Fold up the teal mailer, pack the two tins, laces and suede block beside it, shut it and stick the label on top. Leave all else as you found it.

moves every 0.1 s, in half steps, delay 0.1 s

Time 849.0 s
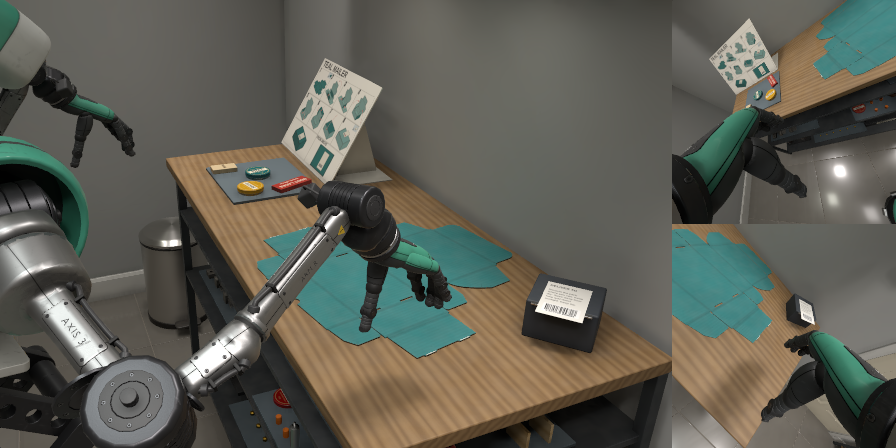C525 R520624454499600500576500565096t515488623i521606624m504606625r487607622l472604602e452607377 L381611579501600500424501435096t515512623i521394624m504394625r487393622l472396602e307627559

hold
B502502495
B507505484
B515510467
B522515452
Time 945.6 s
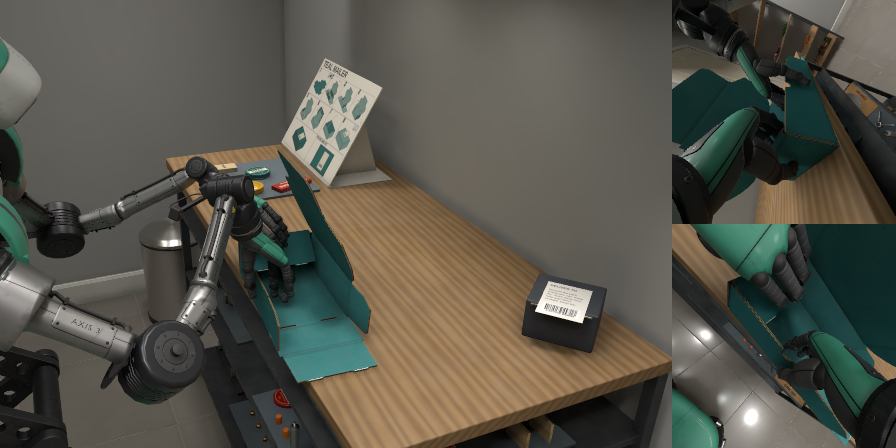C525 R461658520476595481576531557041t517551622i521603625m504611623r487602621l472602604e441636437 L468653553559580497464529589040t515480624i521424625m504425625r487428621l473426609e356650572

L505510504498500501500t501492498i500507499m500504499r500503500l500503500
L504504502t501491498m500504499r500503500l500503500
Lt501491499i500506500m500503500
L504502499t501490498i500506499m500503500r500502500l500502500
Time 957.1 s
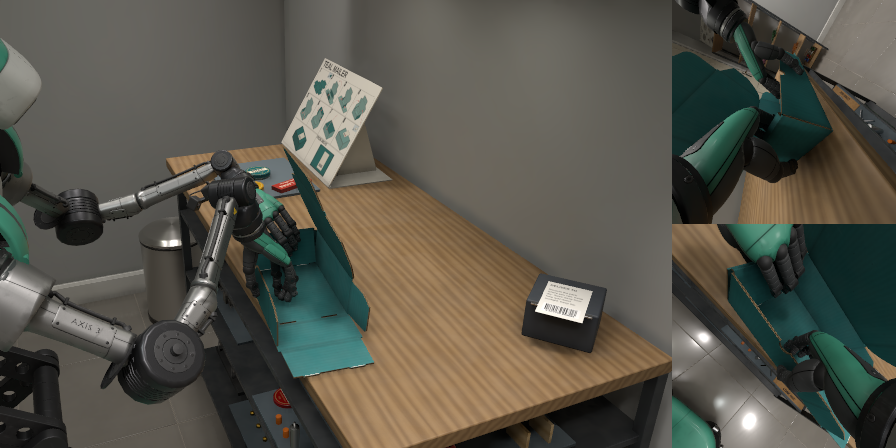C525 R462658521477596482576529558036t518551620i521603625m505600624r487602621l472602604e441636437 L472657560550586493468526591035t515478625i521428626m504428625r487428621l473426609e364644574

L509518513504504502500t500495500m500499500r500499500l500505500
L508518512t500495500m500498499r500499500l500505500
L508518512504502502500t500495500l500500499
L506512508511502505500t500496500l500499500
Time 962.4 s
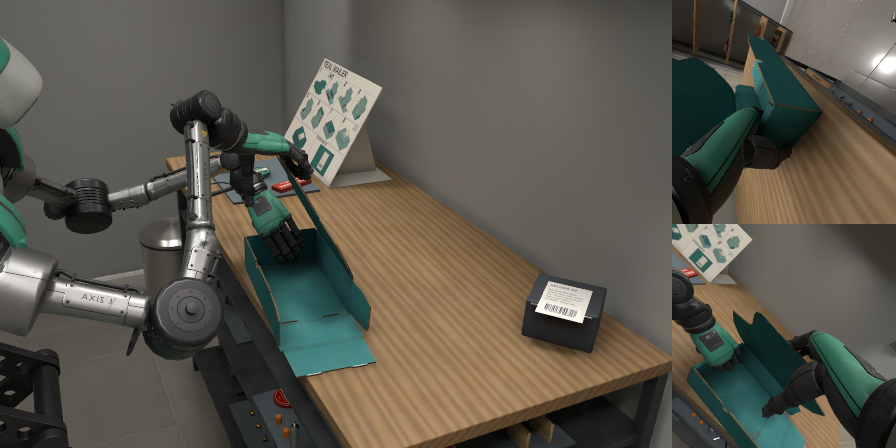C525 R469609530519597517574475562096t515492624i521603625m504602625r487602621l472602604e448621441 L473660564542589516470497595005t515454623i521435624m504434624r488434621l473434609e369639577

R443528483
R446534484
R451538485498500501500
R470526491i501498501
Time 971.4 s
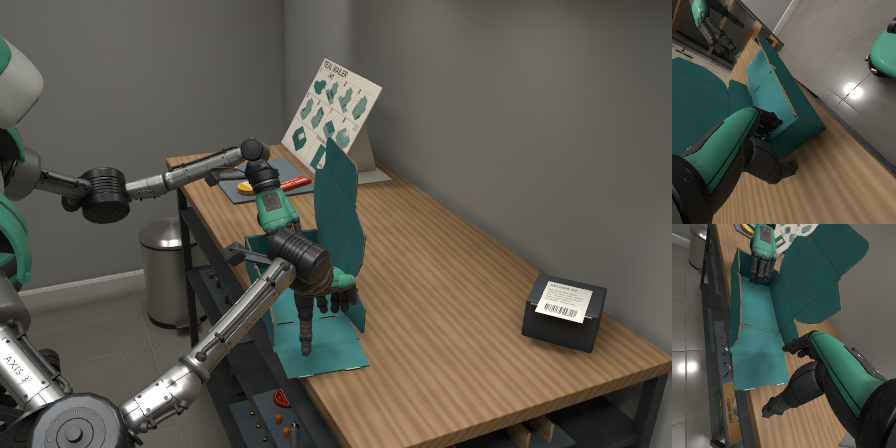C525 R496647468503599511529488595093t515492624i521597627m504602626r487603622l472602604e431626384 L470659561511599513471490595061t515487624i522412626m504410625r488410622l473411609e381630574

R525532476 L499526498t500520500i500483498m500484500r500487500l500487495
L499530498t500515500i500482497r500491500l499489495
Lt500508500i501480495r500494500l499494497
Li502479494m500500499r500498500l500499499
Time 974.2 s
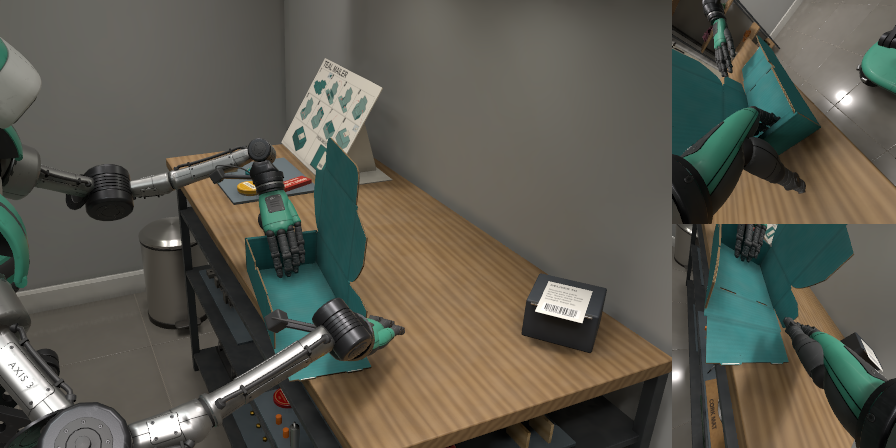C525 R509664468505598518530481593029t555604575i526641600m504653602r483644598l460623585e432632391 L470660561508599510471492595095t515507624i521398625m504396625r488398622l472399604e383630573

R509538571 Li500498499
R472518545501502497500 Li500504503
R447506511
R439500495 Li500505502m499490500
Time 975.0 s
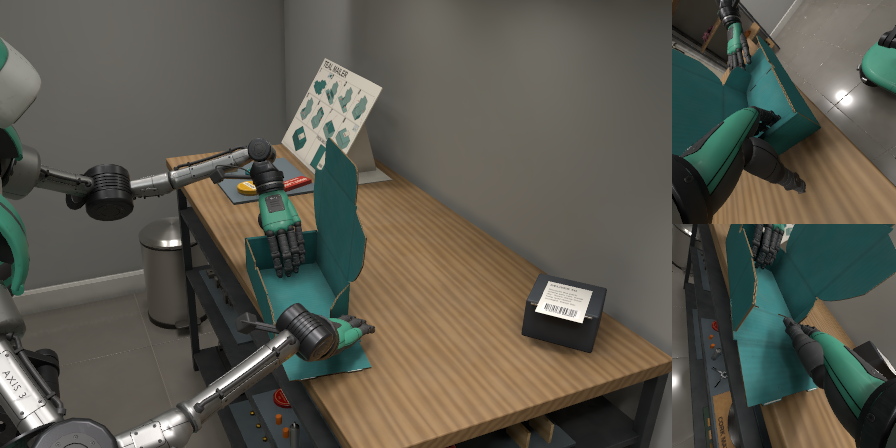C525 R495670480507598519531479593029t555604575i525641600m504653602r483644598l460623585e427637390 L470660561508599510471492595095t515507624i521399625m504396625r488398622l472399604e383629573

R446502546i503503494 Lm499489500
R457504551i503503494 Lm499488499
R471504553i502503494
R485504556i500502497
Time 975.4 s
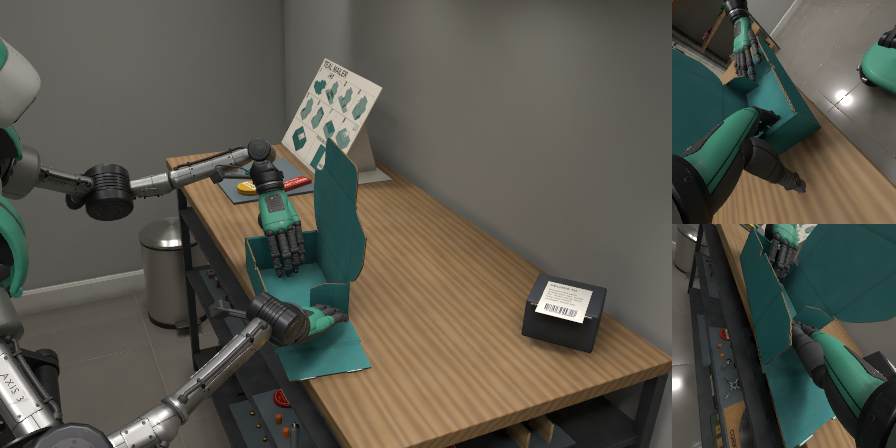C525 R484670489507598519531479593029t555604575i528642599m503653602r483644598l460623585e425639391 L470660561508599510471492595095t515507624i521399625m504396625r488398622l472399604e383629573

R494504555i499500499
R502504547
R506504534i499500499
R506504520i500501499
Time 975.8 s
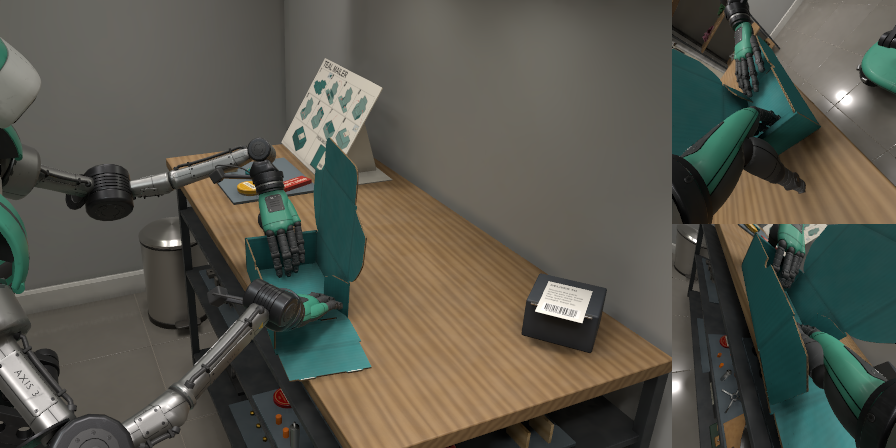C525 R483670499507598519531479593028t555604575i527640601m504653602r483644598l460623585e427642398 L470660561508599510471492595095t515507624i521399625m504396625r488398622l472399604e383629573

R508504509i500501499
Lm500488499
R504502502i500502498r499500500
hold
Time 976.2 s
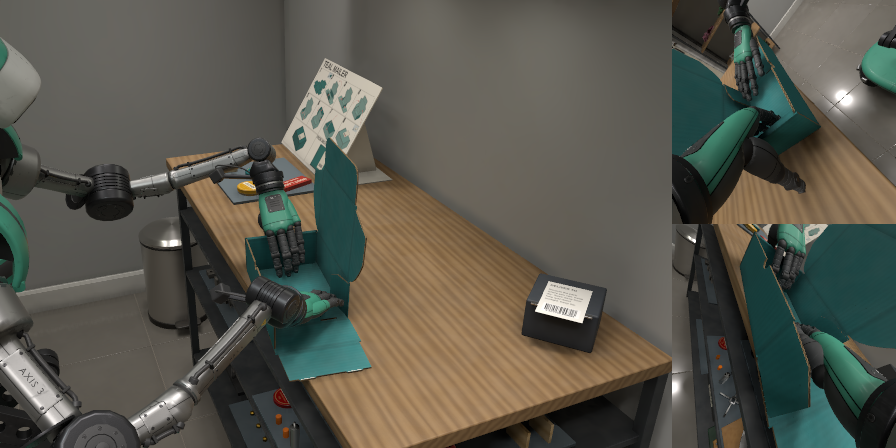C525 R483671501507598520531479593028t555604575i526641600m504653602r483644598l460623585e428643401 L470660561508599510471492595095t515507624i521399625m504396625r488398622l472399604e383629573

Ri500502497
hold
Ri500501499
Ri500501499
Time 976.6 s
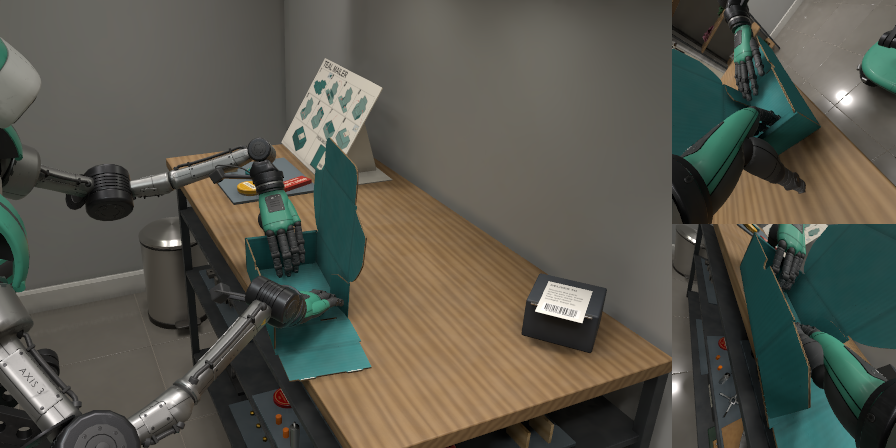C525 R483670501507598520531479593028t555604575i526641600m504653602r482644598l460623585e428643401 L470660561508599510471492595095t515507624i521399625m504396625r488398622l472399604e383629573

R502502496i500501499r499501499
R500502483i500501498
R501502466
R503502447i500501499r499501499 Lm499488499
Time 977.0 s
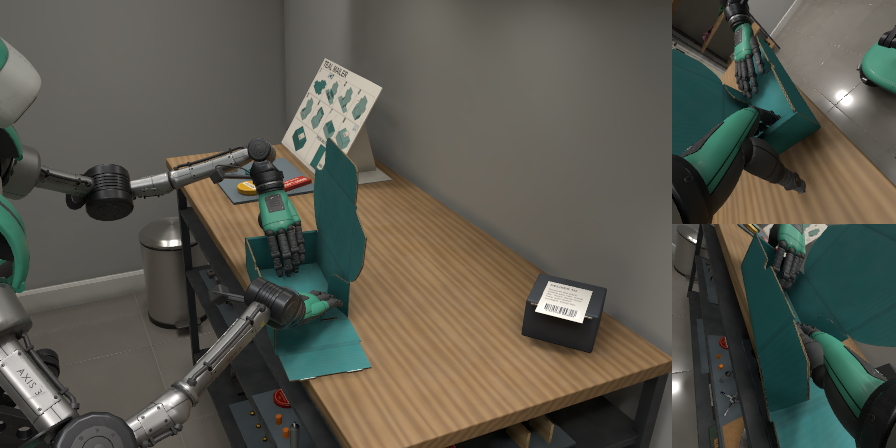C525 R483670499507598520531479593029t555604575i526641600m504653602r482645598l460623585e428642399 L470660561508599510471492595095t515507624i521399625m504395625r488398622l472399604e383629573

R512500439i500501499
R527500441
R541500446i500501498r501500501
R550502452
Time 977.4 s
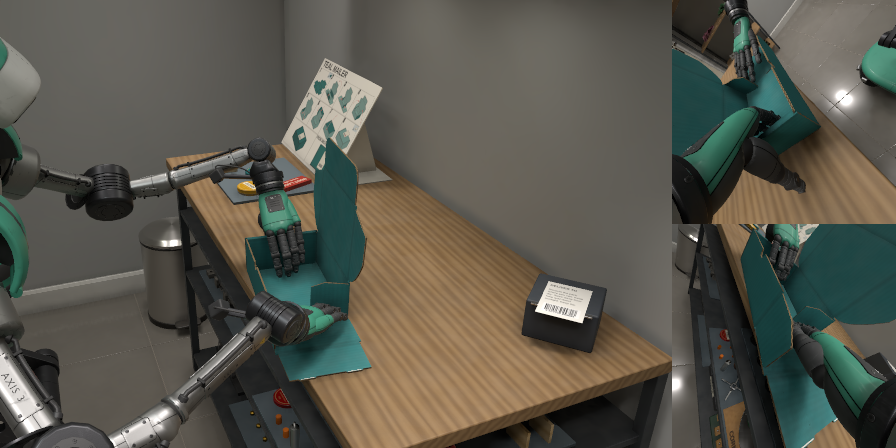C525 R486670487507598520531479593029t556604575i526642599m505653602r481646597l460623585e425639391 L470660561508599510471492595095t515507624i521399625m504396625r488398622l472399604e383629573

R550502456i500501499
R533498459i500501499r500500499
R513496465r500501498
R503498479i500501498r500500499 Lm499487499
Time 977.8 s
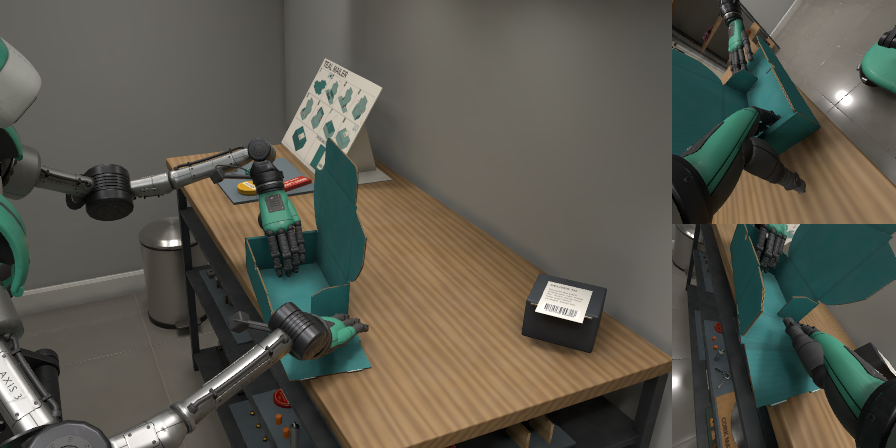C525 R494669478507598520531479593029t556604575i526642600m505653602r482645597l460623585e426636389 L470660561508599510471492595095t515507624i521399625m504396625r488398622l472399604e382629573

Rr500500501
hold
Ri500501499
Ri500501499
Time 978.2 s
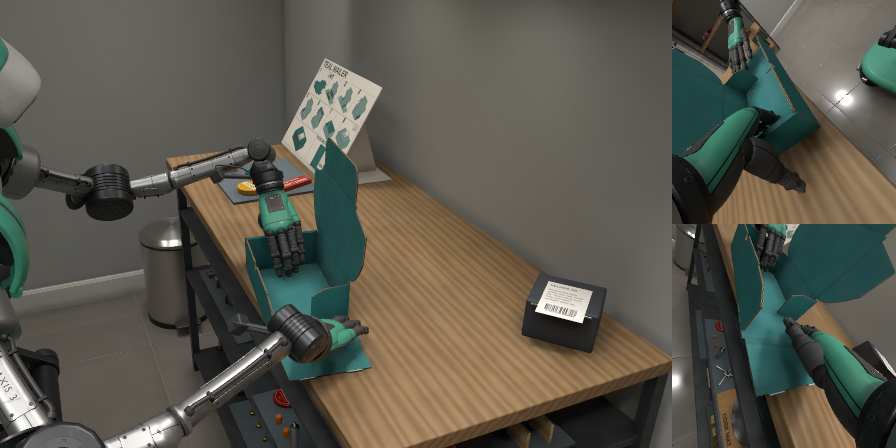C525 R493669476507598520531479593028t556604575i526640601m505653602r482646597l460623585e425635387 L470660561508599510471492595095t515507624i521399625m504395625r488398622l472399604e382629573

Rr500501499
R504506499i501502498
Ri501503496r500501498
R504506499
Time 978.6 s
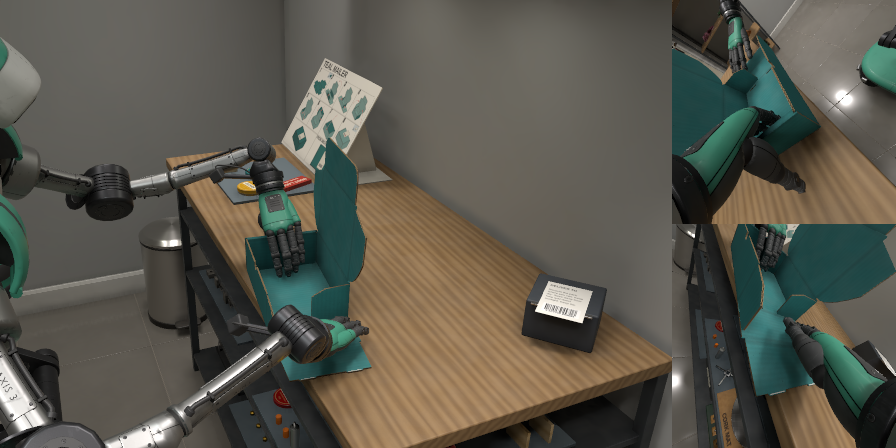C525 R494669476507598520531479593029t556604575i526642600m505653602r482646596l460623585e425636387 L470660561508599510471492595095t515507624i521399625m504395625r488398622l472399604e383629573

Ri500501499
Ri500500499r500501498
Ri500501499 Lm500487498
R487500473500494500500i500501498
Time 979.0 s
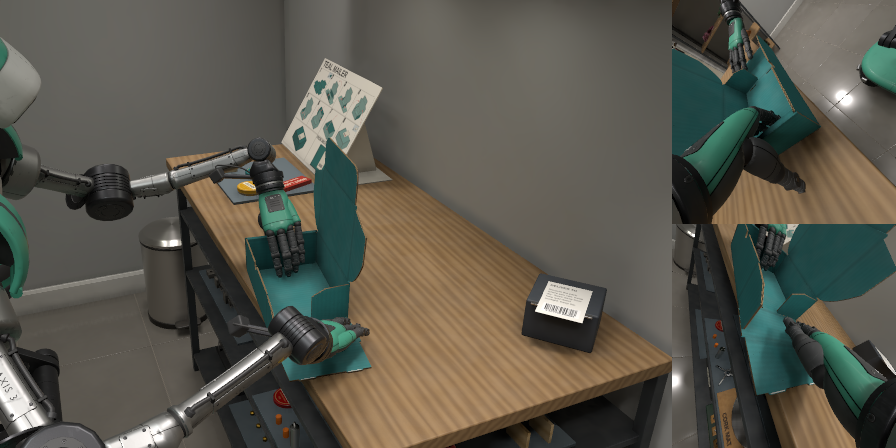C525 R494669476507598520531479593029t556604575i527642599m505653602r483643600l460623585e425636387 L470660561508599510471492595095t515507624i521399625m504395625r488398622l472399604e383629573

R461498432500488500500r500502497
R440498410500486500500i500500499
R426500415499488503500i500499500e441430412 Lm499488499
R418502435499490503500i500503496e440428422 Li500501501
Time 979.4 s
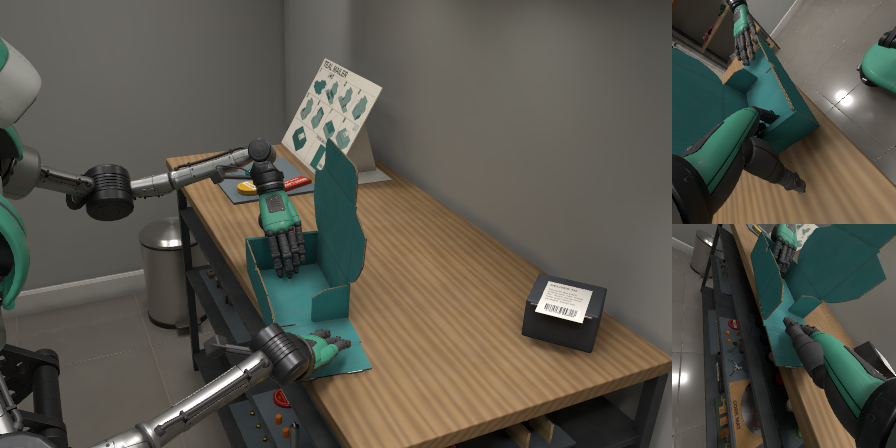C525 R484669463506598520524479595028t556604575i527641601m505653602r483642601l460623585e419630376 L470660560508599510471493596096t515507624i521398625m504386624r488398622l472399604e383630573

R413504457e428466447 Lm500501500
R411508475e414522476 Li500503501m500504501
R417508513e435532493 Lm500507502
R422512560i500499500e479518502 Li501504501m500510502
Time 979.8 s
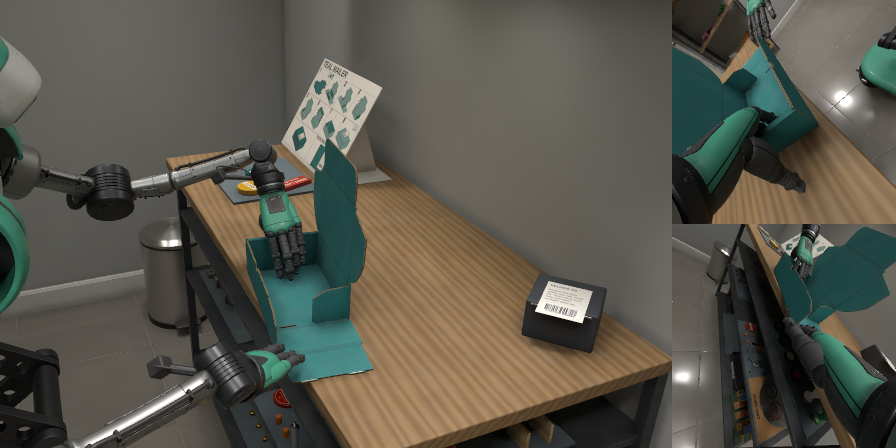C525 R466669455505598521521479595028t556604575i526641600m505653602r483642601l460623585e403624364 L470660560507599510471493596096t515507624i520397625m503383623r488398622l472399604e383629573

R424510592i500503496e514510510 Li501504501m501512502
R431510595e522522519 Li502504501m501512502
R481506566500496500500e531528528 Lm501512502
R543502529500494500500i501503496 Li502505501m501512502
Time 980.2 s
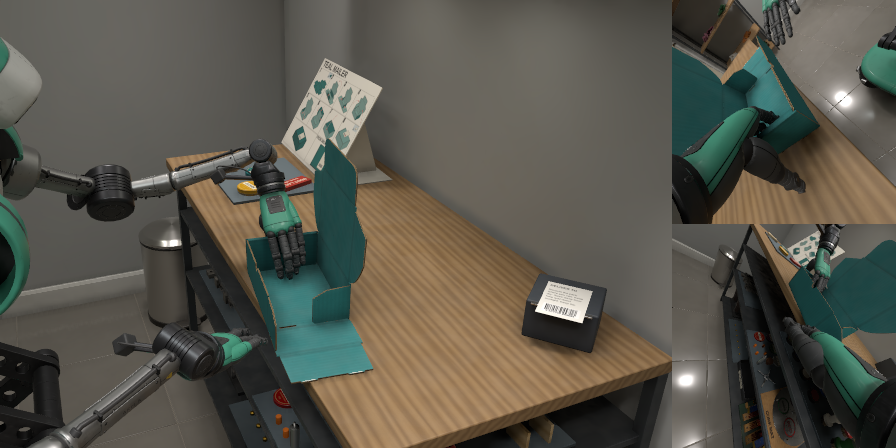C525 R451671471504598520521480596028t556604575i526641601m505653602r483642601l460623585e403628366 L470660560507599510472493596096t515507624i520398625m503389624r488398622l472399604e383630573

R592500496500490500500i500499500 Lm501512502
R606500482501486497500i501503496 Lm501511502
R601500497499486481500r499502497 Lm501510502
R589500522497490466500r497503496 Lm501508502
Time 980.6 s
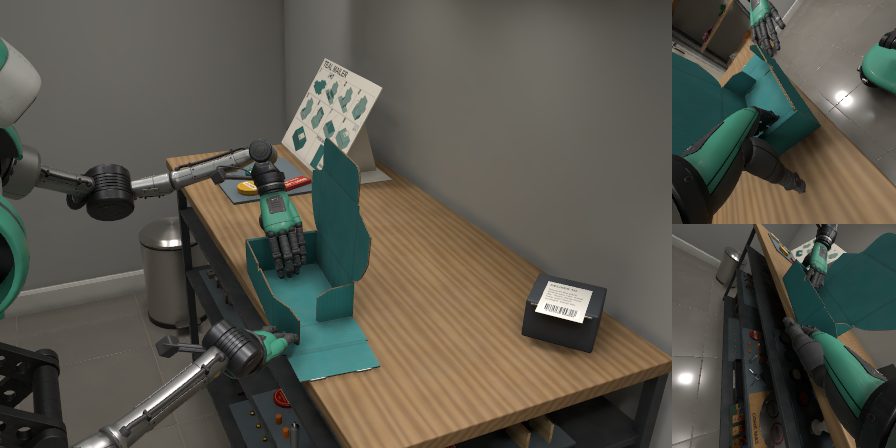C525 R469671471505598520512479597028t556604575i526639602m505653602r485642601l460623585e412632373 L470660560508599510471493595094t515507624i520399625m504397625r488398622l472399604e383629573

R579498546493492457500 Li502503501
R572490565489492455500m497501499 Lm501506502
R564484580485484457500i500499500 Lm501505502
R553480590484476458500i500503497r500503496
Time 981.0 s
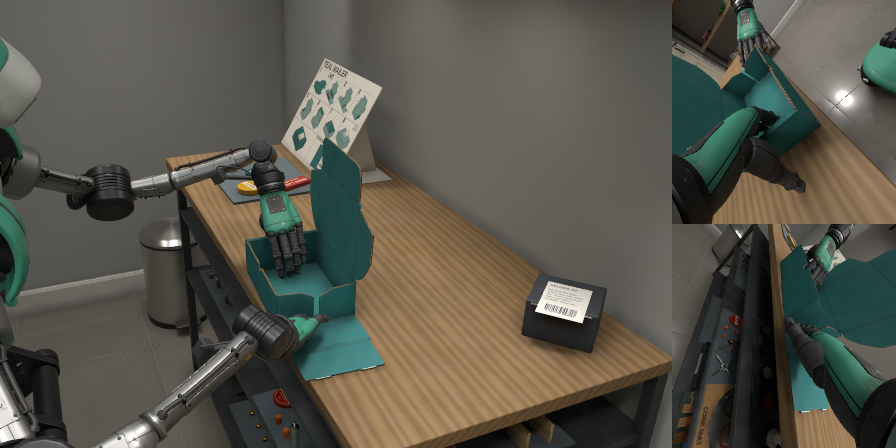C525 R486670481532593516499483599028t556604575i527641600m504653602r482642601l460623585e420637383 L471660560508599510471492595094t515507624i520400625m504397625r488398622l472399604e383629573

R534482597485470464500i500503497 Li503502501
R515486598489470473500m501500500 Lm501504502
R497494577495474486500i500503496
R488498547499480496500t500501499i500503496r499504495 Lm500502502
